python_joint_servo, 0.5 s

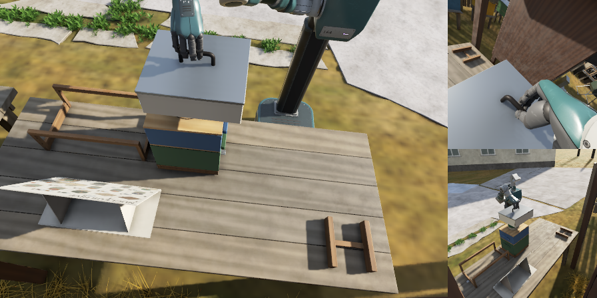R joints 122 53 -73 37 87 -98 -25, 571 -502 544, 0 4 -100, 98 21 1, 3, tips 16 37 124, 21 56 126, 5 54 124, -13 51 121, -28 51 110. Torso joints 623. Base. Camera 1147 -398 1052, -50 0 -87, -10 99 5
arm.servo_j([2.125, 0.929, -1.279, 0.640, 1.511, -1.710, -0.433])
arm.gripper.move(0.003)
arm.move_thumb(0.016, 0.037, 0.124)
arm.move_index(0.021, 0.056, 0.126)
arm.move_middle(0.005, 0.054, 0.124)
arm.move_ring(-0.013, 0.051, 0.121)
arm.move_little(-0.028, 0.051, 0.110)
torso.move(0.623)
base.move(0.000, 0.000, 0.000)

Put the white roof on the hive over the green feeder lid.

arm.servo_j([1.992, 1.082, -1.288, 0.767, 1.572, -1.605, -0.472])
arm.gripper.move(0.000)
arm.move_thumb(0.017, 0.077, 0.101)
arm.move_index(0.019, 0.030, 0.113)
arm.move_middle(0.005, 0.045, 0.120)
arm.move_ring(-0.011, 0.044, 0.118)
torso.move(0.620)
